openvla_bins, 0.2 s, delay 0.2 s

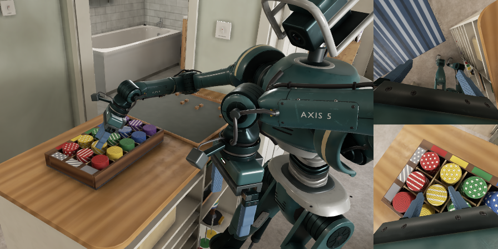R -307 54 1103, -55 79 27, -26 -46 85, 62. L 80 154 594, -6 88 46, -31 -46 83, 110. Base. Camera 659, 6 -88 -46

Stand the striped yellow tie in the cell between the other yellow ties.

144 109 105 129 131 123 208 128 128 128 128 128 128 255 128 128 128
